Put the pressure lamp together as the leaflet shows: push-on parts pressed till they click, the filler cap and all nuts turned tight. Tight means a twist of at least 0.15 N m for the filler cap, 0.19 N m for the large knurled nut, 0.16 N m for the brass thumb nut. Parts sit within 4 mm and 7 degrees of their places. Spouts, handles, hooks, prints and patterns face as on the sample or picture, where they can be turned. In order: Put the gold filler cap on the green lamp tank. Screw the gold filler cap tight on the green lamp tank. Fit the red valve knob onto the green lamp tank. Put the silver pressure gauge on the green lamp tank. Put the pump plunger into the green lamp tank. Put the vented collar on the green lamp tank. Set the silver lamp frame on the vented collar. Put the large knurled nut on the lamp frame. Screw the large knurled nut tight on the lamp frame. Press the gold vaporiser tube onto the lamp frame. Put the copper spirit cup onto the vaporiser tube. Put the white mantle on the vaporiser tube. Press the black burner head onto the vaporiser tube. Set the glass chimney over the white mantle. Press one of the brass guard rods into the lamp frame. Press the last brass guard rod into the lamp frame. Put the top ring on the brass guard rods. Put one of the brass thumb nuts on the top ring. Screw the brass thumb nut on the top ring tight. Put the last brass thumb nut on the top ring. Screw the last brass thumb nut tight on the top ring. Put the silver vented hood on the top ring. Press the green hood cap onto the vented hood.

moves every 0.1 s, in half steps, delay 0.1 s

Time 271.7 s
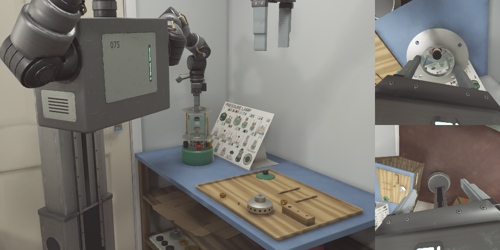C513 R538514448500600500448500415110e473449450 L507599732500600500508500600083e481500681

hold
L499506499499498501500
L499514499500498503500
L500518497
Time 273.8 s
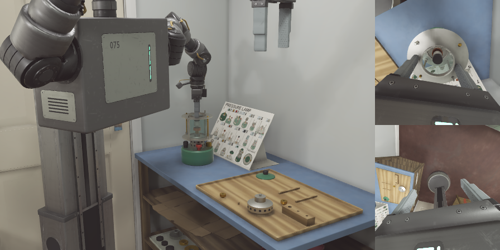C513 R538514447500600500448500415110e473449450 L507605732499600500506500600092e482505682

L499418499
L500410492500502500460
L502420480500502500460
L507454460500502500460
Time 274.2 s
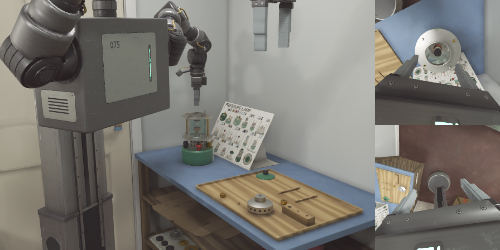C513 R538514447500600500448500415110e473449450 L507590731499600500507500600092e480494680

L512494437499502499460
L518530417499504499460
L519554402
L521564391500504500500
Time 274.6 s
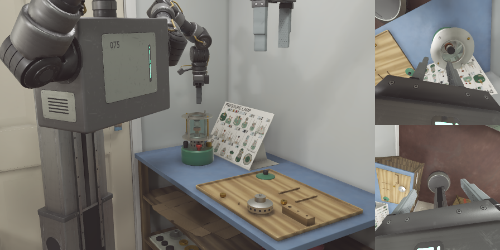C513 R538514447500600500448500415110e473449450 L510590717499600500509500600038e473488678

L522566386
L521566385499504499500
L521566385497504500500
L522566386499504501500
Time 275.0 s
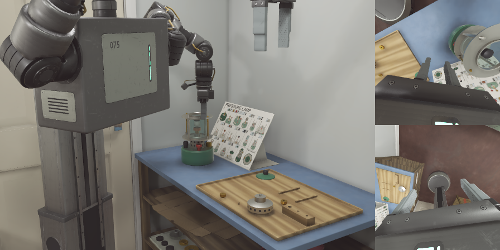C513 R538514447500600500448500415110e473449450 L515604694499600500511500599034e469494679

L522566386500504500500
L522568386499504499500
L521566385499504499500
L521566385500504500500
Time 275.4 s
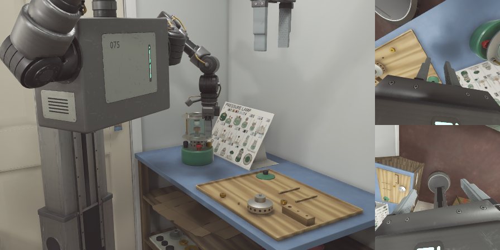C513 R538514447500600500448500415110e473449450 L519618671499600500514500599034e475504682

L522564386500504500500e588564503
L522566386e602568497
L524566388499504499500e630554480
L524564390e677530458
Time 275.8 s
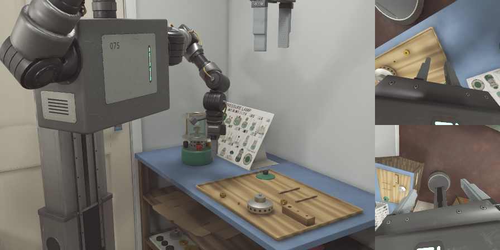C513 R538514447500600500448500415110e473450450 L524631647500600500516500599034e493517682

L523564389500504500500e705530427
L518564393500504500500e690544407
L517562406500504500500e643560404
L509558429e590562428
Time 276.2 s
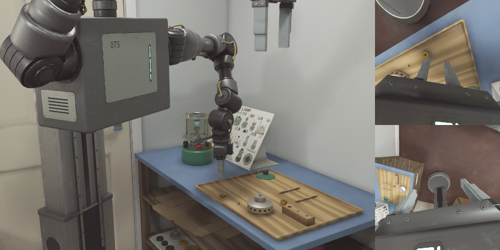C513 R538514447500600500448500415110e473449450 L528645626500600501519499598034e531524669

L500550459499502501500e541552459
L500532486
hold
hold
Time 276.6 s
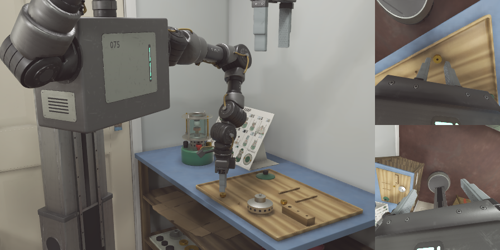C513 R538514448500600500448500415110e473449450 L529654618500600501520499598034e544535658

hold
L501500499
L501502499
L500510500499500499500
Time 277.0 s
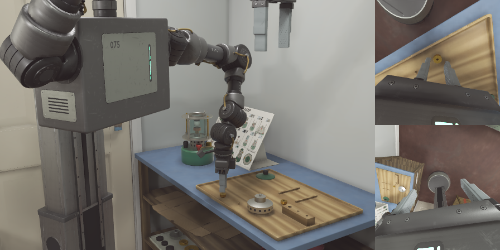C513 R538514447500600500448500415110e473449450 L529654618500600501520499598034e544535658

L500520500
L499524501
L499524499e500520494
L499516499
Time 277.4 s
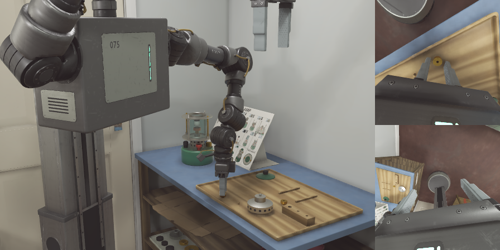C513 R538514448500600500448500415110e473449450 L529658618500600500520500598034e545537657

L499508499
hold
hold
L500500500499500501496
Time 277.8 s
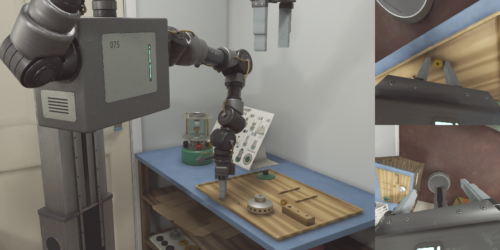C513 R538514447500600500448500415110e473449450 L529659618500600500520500598034e545540656

hold
L500500500500500500500
L500500500500500500496
hold
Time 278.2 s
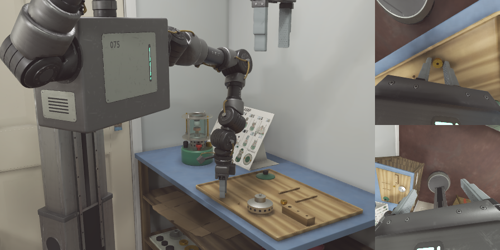C513 R538514447500600500448500415110e473449450 L529659618500600499520501598026e544539656

L500498500500500500496
hold
L500500500500500500496
hold
hold
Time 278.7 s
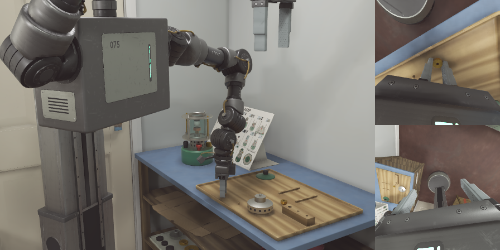C513 R538514447500600500448500415110e473449450 L529659618500600499520501598023e544539656

hold
L499498499500500500506
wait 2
L500500500
hold
L500490500
L500472500500498500500
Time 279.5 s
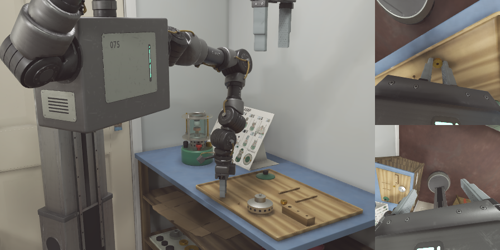C513 R538514447500600500448500415110e473449450 L529659618500600499520501598023e544539656

L497456509500492500500
L491448527500486500500
L483444553500480500500
L474440580500472500500
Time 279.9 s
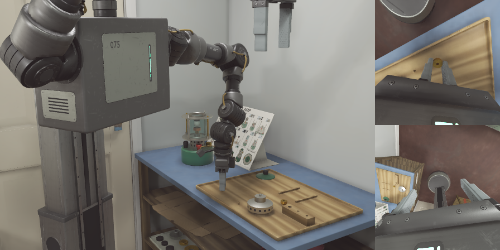C513 R538514447500600500448500415110e473449450 L528650621500600499513501599023e537530664

L467436598500466500500
L465434607500464500500e391406559
L466432608500464500500e387404547
L465432607500464500500e389406533
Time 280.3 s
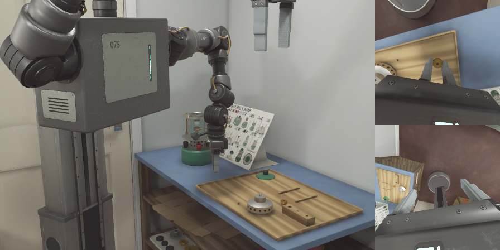C513 R538514448500600500448500415110e473449450 L522637642500600499490501599023e516510676

L465432610501464499500e397406518
L465432610501464499500e403414507
L468432610500464500500e411420498
L466432608500464500500
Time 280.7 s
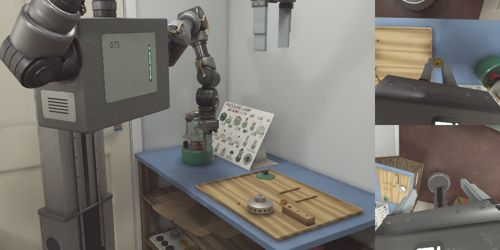C513 R538514447500600500448500415110e473449450 L516625661501600500468500595023e501496679

L466432611500462500500
L465434610500464500500
L465434610500464500500
L465432610501464501500
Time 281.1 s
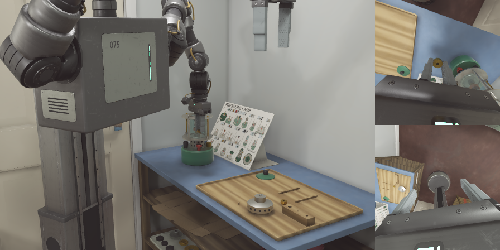C513 R538514447500600500448500415110e473449450 L509611684501600499444501583023e486483676

L465432610501462501500
L467434607500464500500
L471442597500468500500
L475452581500474500500
